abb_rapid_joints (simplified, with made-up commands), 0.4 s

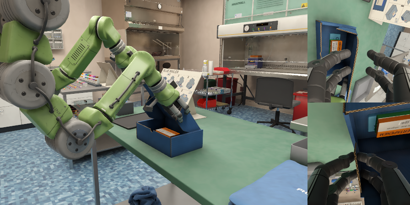R joints -12 -14 33 111 137 110 69, 543 -129 151, 65 2 -76, 6 100 7, 0, tips 19 -11 146, 18 3 145, -18 8 146, -18 -6 145. L joints -32 -33 81 92 112 128 -15, 489 55 278, 66 2 -75, 73 19 66, 29, tips 18 22 147, 18 -22 147, -18 -22 147, -18 22 146. Torso joints 747. Base. Camera 6 -784 383, 52 82 -21, 84 -54 -1
T_ROB_R: MoveAbsJ [-12.4,-13.7,33.3,110.7,137.4,109.9,68.9], v10, fine, tool0;
T_ROB_R: g_MoveTo 0.0;
T_ROB_R: Set_thumb [18.6,-11.1,146.4];
T_ROB_R: Set_index [18.4,3.1,145.4];
T_ROB_R: Set_middle [-18.4,8.3,145.9];
T_ROB_R: Set_ring [-18.4,-6.0,145.2];
T_ROB_L: MoveAbsJ [-31.5,-32.9,80.9,91.7,112.4,127.9,-15.0], v10, fine, tool0;
T_ROB_L: g_MoveTo 28.6;
T_ROB_L: Set_thumb [18.4,22.2,146.7];
T_ROB_L: Set_index [18.4,-22.4,146.7];
T_ROB_L: Set_middle [-18.4,-22.2,146.5];
T_ROB_L: Set_ring [-18.4,22.0,146.3];
Set_torso [747.0];
Set_base [0.0,0.0,0.0];

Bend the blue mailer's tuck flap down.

T_ROB_R: MoveAbsJ [-12.4,-13.4,33.3,110.1,137.4,110.2,68.3], v10, fine, tool0;
T_ROB_R: g_MoveTo 0.3;
T_ROB_R: Set_thumb [18.7,-1.9,142.5];
T_ROB_R: Set_index [18.4,-10.8,137.5];
T_ROB_R: Set_middle [-18.4,1.0,143.1];
T_ROB_R: Set_ring [-18.4,4.9,140.8];
T_ROB_L: MoveAbsJ [-37.2,-27.2,78.5,84.3,111.5,124.3,-16.7], v150, fine, tool0;
T_ROB_L: g_MoveTo 19.5;
T_ROB_L: Set_thumb [18.4,19.1,146.5];
T_ROB_L: Set_index [18.4,-19.6,146.5];
T_ROB_L: Set_middle [-18.4,-20.3,147.4];
T_ROB_L: Set_ring [-18.4,21.8,146.3];
Set_base [0.1,0.0,0.0];
